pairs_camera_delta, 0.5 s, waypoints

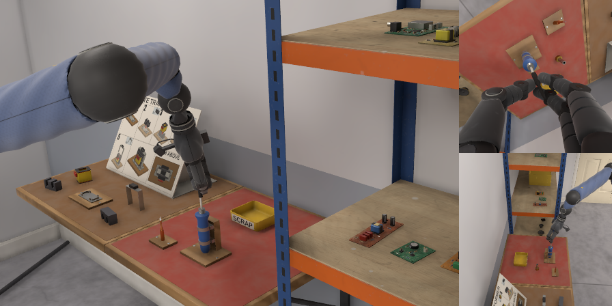R -69 81 1536, 22 79 57, -20 -54 82, 0, tips 0 -11 176, 15 14 178, -15 6 176. Base. Camera 800, -7 -94 -34

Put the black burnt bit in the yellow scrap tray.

position x=-3 y=-36 z=-13 thumb thumb_x=+0 thumb_y=+4 thumb_z=-2 index index_x=+0 index_y=-5 index_z=-2 middle middle_x=+0 middle_y=-2 middle_z=-1
